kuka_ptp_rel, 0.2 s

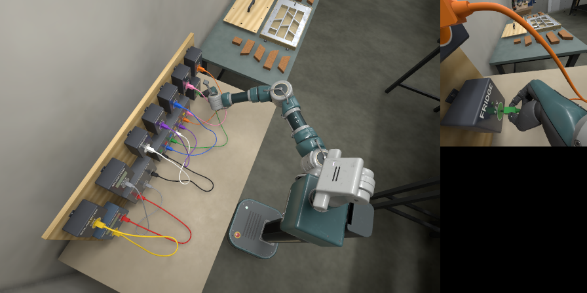R joints 92 53 -120 74 -135 61 -11, 683 -477 129, 71 -5 -70, -26 -95 -19, 1, tips 10 34 123, 17 56 126, 7 45 63, -10 43 56, -22 42 51. Torso joints 766. Base. Camera 378 265 1211, 7 -40 -91, -93 -37 9

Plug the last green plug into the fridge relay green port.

PTP_REL {A1 0.62, A2 -1.04, A3 -1.54, A4 -1.17, A5 1.01, A6 -0.86, A7 0.22}
GRIP(0.0)
SET_torso({t1 0.8})
